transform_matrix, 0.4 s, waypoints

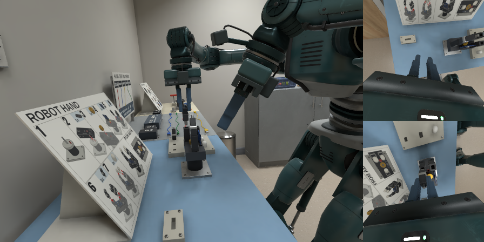R 493 2 201, 0 0 -100, -100 0 0, 16. L 425 247 205, 47 -17 -86, -34 -94 0, 18. Base. Camera 520 631 301, -2 -97 -22, -100 4 -8
right matrix: -0.001 -1.000 -0.001 0.493 -1.000 0.001 0.003 0.002 -0.003 0.001 -1.000 0.201; gripper: 0.016
left matrix: 0.814 -0.338 0.472 0.425 -0.290 -0.941 -0.174 0.247 0.503 0.004 -0.864 0.205; gripper: 0.018
base: 0.000 0.000 0.000

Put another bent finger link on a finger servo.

right matrix: 0.000 -1.000 -0.001 0.493 -1.000 0.000 0.003 0.002 -0.003 0.001 -1.000 0.193; gripper: 0.000
left matrix: 0.814 -0.338 0.472 0.425 -0.290 -0.941 -0.174 0.247 0.503 0.004 -0.864 0.206
